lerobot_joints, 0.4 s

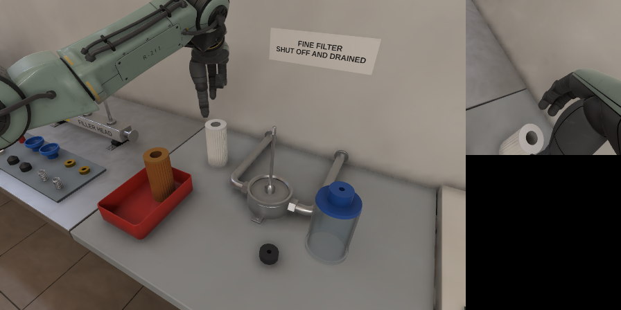R joints 35 12 96 28 -83 -46, 567 -210 202, 0 1 -100, 97 24 0, 76, tips 19 8 149, 31 104 150, 8 104 150, -13 48 79. Torso joints 839. Camera -37 -446 504, 78 22 -59, 26 -97 -2
{"j1.pos": 35.0, "j2.pos": 11.6, "j3.pos": 96.5, "j4.pos": 27.6, "j5.pos": -82.9, "j6.pos": -46.0, "grip.pos": 66, "thumb_x.pos": 19.1, "thumb_y.pos": 8.3, "thumb_z.pos": 148.7, "index_x.pos": 31.1, "index_y.pos": 103.5, "index_z.pos": 149.8, "middle_x.pos": 8.3, "middle_y.pos": 104.2, "middle_z.pos": 150.1, "ring_x.pos": -13.3, "ring_y.pos": 48.4, "ring_z.pos": 79.5, "t1.pos": 839.0}

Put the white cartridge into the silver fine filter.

{"j1.pos": 31.7, "j2.pos": 8.8, "j3.pos": 98.4, "j4.pos": 17.9, "j5.pos": -74.3, "j6.pos": -28.8, "grip.pos": 66, "thumb_x.pos": 19.2, "thumb_y.pos": 8.4, "thumb_z.pos": 148.7, "index_x.pos": 31.0, "index_y.pos": 103.7, "index_z.pos": 149.8, "middle_x.pos": 8.2, "middle_y.pos": 104.3, "middle_z.pos": 150.1, "ring_x.pos": -13.3, "ring_y.pos": 48.5, "ring_z.pos": 78.9, "t1.pos": 838.9}
